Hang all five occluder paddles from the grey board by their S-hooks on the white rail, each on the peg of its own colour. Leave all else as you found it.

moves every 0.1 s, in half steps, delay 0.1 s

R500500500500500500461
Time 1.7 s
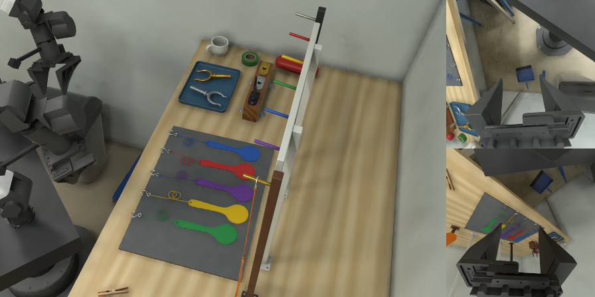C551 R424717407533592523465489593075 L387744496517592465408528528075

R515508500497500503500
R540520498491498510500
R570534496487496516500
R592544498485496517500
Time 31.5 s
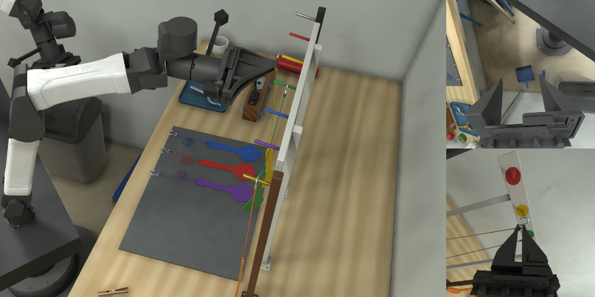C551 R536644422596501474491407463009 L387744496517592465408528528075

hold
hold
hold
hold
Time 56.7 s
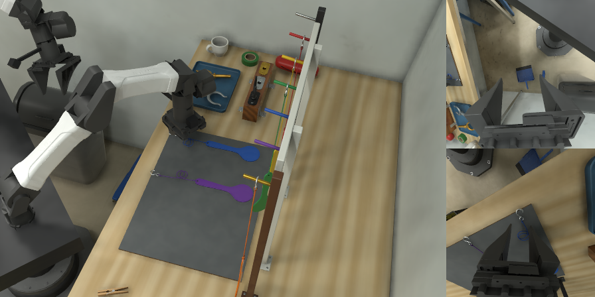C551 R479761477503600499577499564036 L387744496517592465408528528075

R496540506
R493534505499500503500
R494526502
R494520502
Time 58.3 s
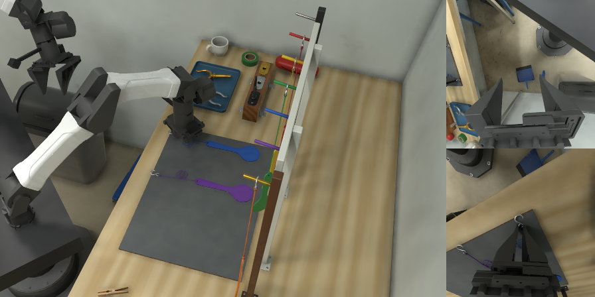C551 R479767478501600499577499564009 L387744496517592465408528528075

hold
hold
R499510503500500500500
R507494501497494493500
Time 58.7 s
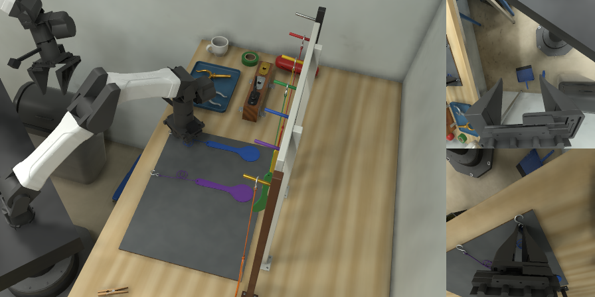C551 R479767478502600499577499564009 L387744496517592465408528528075

R515474500494488485500
R527450497490480476500
R535432496488476471500
R542422495486472467500
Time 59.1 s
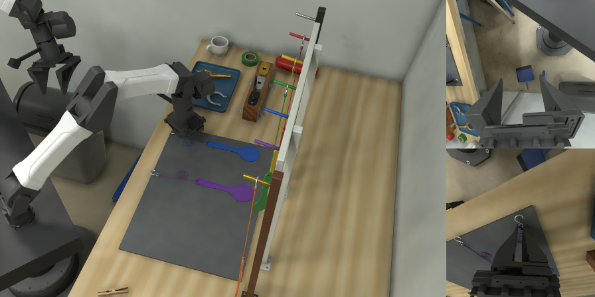C551 R481764477510599494571497571009 L387744496517592465408528528075

R539424494486474467500
R524446496491482478500
hold
hold
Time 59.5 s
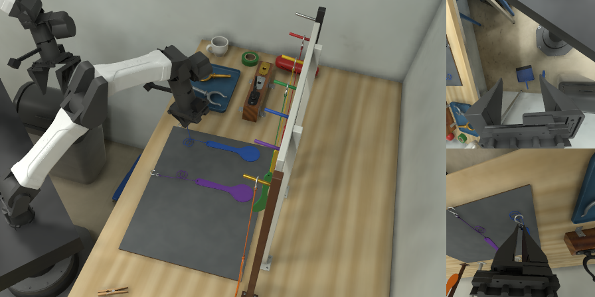C551 R487753476528595489559492580009 L387744496517592465408528528075

R501494502501498497500
R501492502
hold
hold
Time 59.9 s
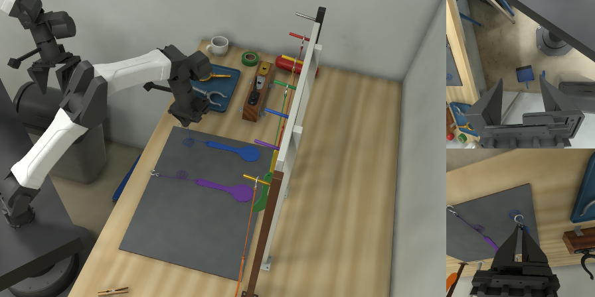C551 R488753476528595489559491580009 L387744496517592465408528528075

hold
hold
R514470496493488488500
R527448491486478478500
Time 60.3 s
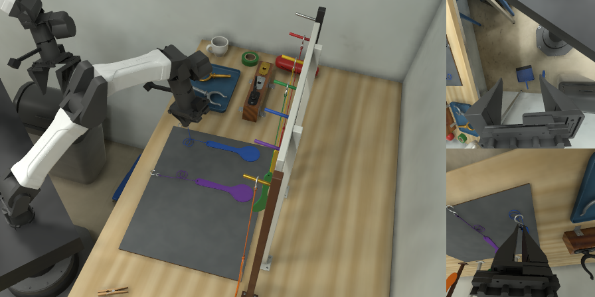C551 R488753476529595489559492581009 L387744496517592465408528528075

R535430491483472470500
R537426491482472468500
R538424493482470468500
R538426493482470468500
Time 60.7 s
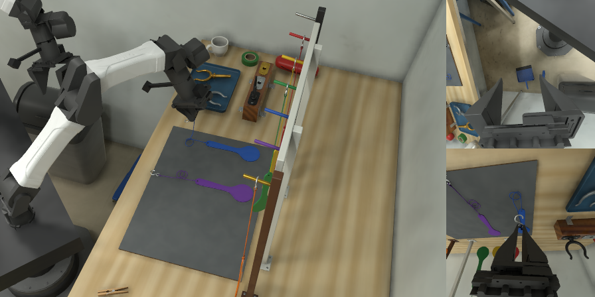C551 R494742474546587485542493590009 L387744496517592465408528528075

R539426494481470471500
R538428493479470472500
R537430491478470473500
R537428491476470473500
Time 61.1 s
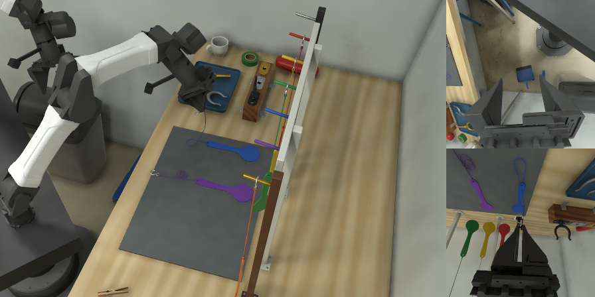C551 R501730472564576485523499597009 L387744496517592465408528528075

R537428491475470476500
R536430493473470477500
R534428494473472477500
R535424490473474477500
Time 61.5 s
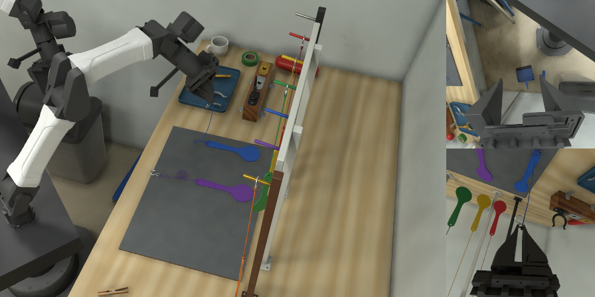C551 R508719471577563487505514599009 L387744496517592465408528528075

R533422490471474478500
R532422493468474476500
R534424492466478477500
R535424491466480477500
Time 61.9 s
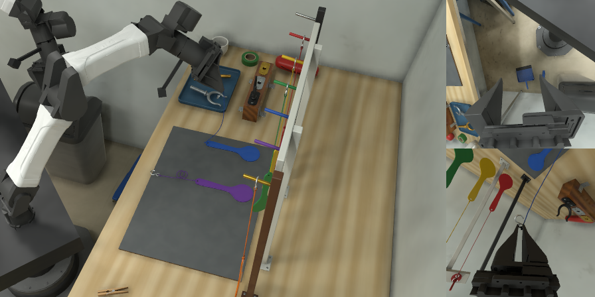C551 R514707469586550489492534594009 L387744496517592465408528528075

R533424490466480477500
R535426490468482475500
R532428489468484475500
R531430487466486475500
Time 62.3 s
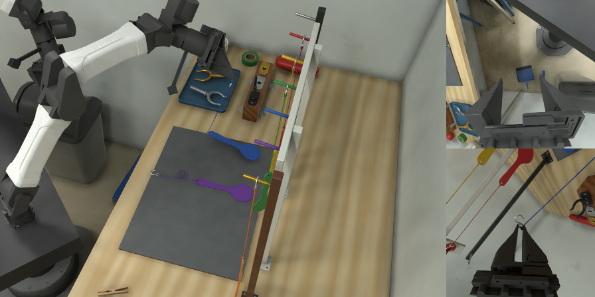C551 R520695468593535492487555582009 L387744496517592465408528528075

R531428487465488474500
R531426485465490474500
R529426486467490473500
R525426487467492473500
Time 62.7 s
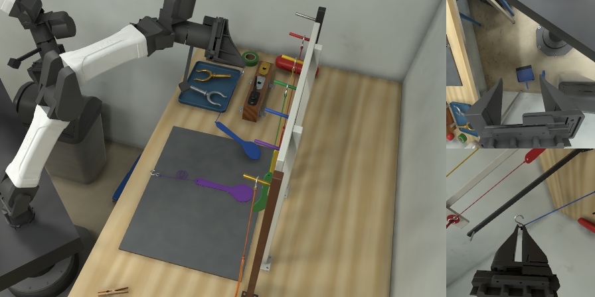C551 R526683466598518494490574566009 L387744496517592465408528528075

R525428487467492473500
R523428488468492475500
R521428487468492476500
R519430488467492479500
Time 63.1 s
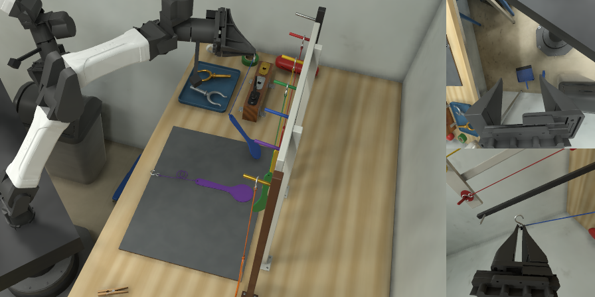C551 R531672465600502498500588548009 L387744496517592465408528528075

R517430489468494481500
R516428487468494481500
R515420470470496485500
R512420447467500490500
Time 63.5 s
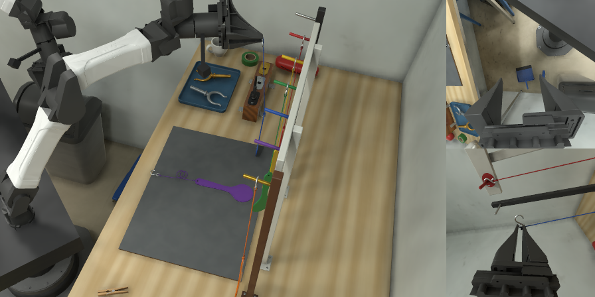C551 R534659462599490503508595529009 L387744496517592465408528528075

R503428414466506492500
R491438391468510496500
R478448377471514497500
R470454374471516499500
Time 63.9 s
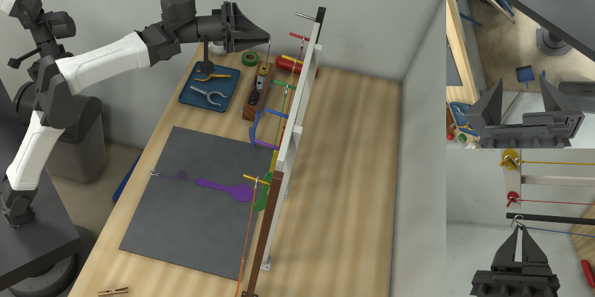C551 R535649447599489501511599507009 L387744496517592465408528528075

R470468374471518504500
R473478375473520507500
R476486376474522511500
R474492376473526514500
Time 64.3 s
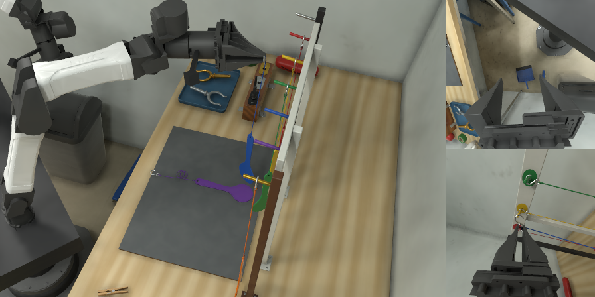C551 R530644423599492490507599488009 L387744496517592465408528528075

R474494376474528515500
R475496380475528517500
R480494396477528516500
R485494419478524516500
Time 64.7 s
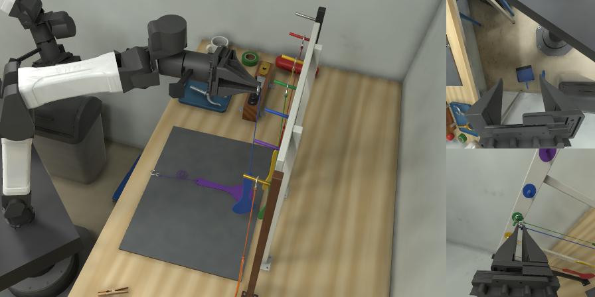C551 R527645401597499474493596471009 L387744496517592465408528528075

R491492454484516513500
R497488477488508507500
hold
hold
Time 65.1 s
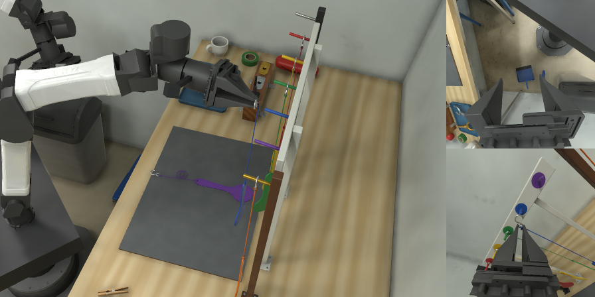C551 R526644393594504465482591463009 L387744496517592465408528528075

hold
hold
hold
hold
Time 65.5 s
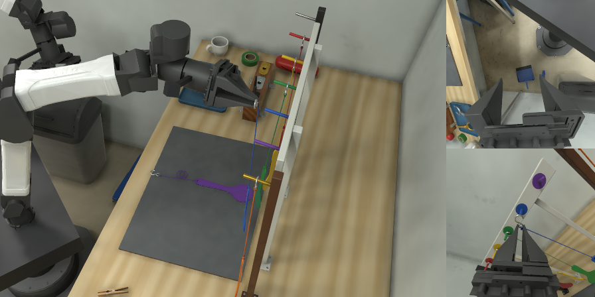C551 R526644393594504465482591463009 L387744496517592465408528528075

hold
hold
hold
hold
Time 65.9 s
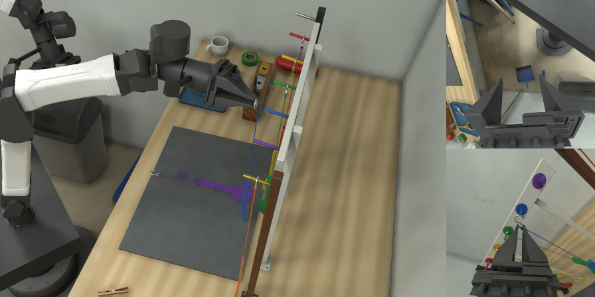C551 R526644393594504465482591463009 L387744496517592465408528528075

hold
hold
hold
hold
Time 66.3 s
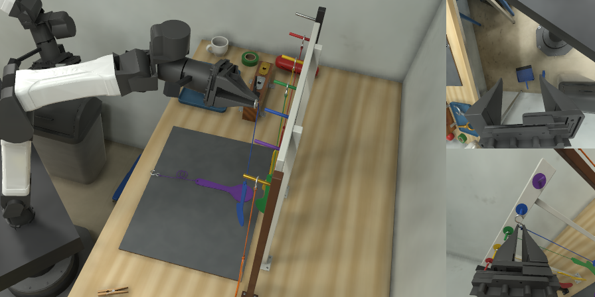C551 R526644393594504465482591463009 L387744496517592465408528528075

hold
hold
hold
R507498491499504498500
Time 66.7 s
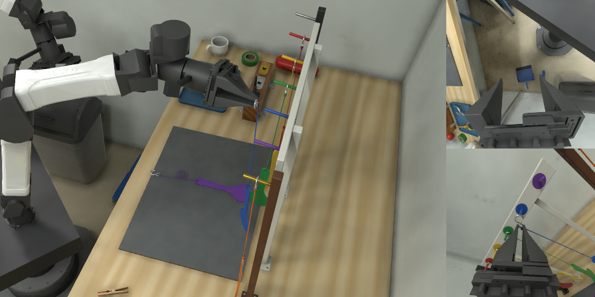C551 R526644393594504465482591463009 L387744496517592465408528528075

R512496486
R516500487
R516502491500500500500
R517502493
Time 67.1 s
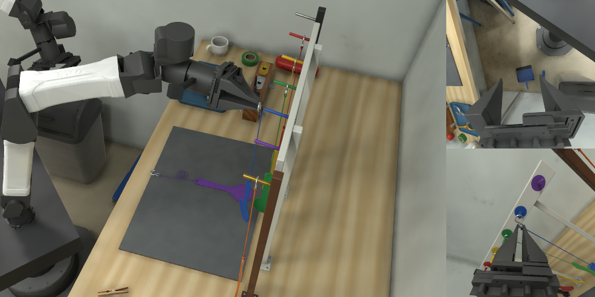C551 R528645392593504464482591463009 L387744496517592465408528528075

R516498496
R517500493
R521502493
R525504492
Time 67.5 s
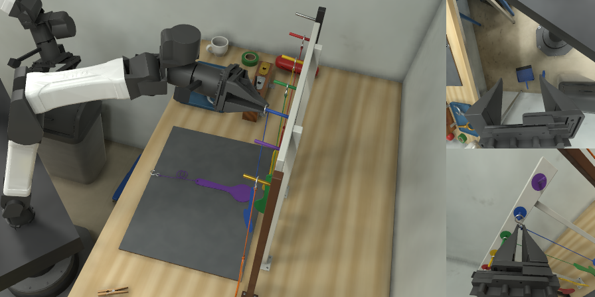C551 R530645391593504464482591463009 L387744496517592465408528528075

R525502492
R521502493
R517502495
R512500497
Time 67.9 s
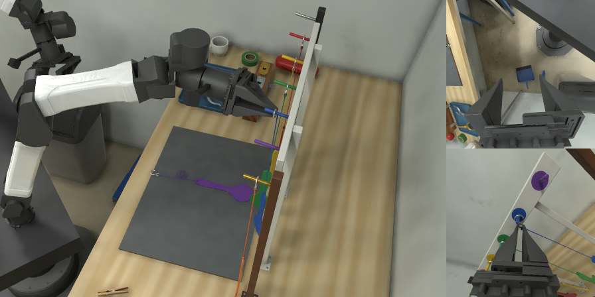C551 R534646390593504464482591463009 L387744496517592465408528528075

hold
R504498498
hold
hold
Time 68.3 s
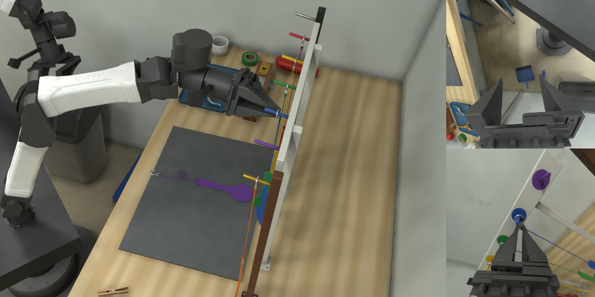C551 R535646390593504464482591463009 L387744496517592465408528528075

hold
hold
hold
hold
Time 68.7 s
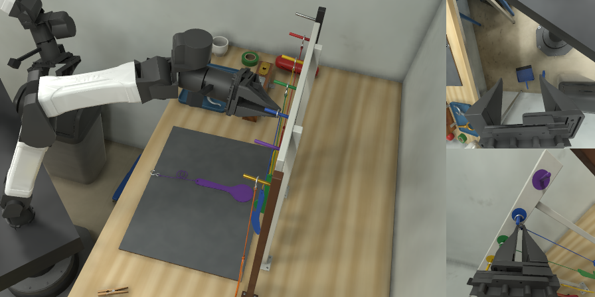C551 R535646390593504464482591463009 L387744496517592465408528528075

hold
hold
hold
R504500498498500501527
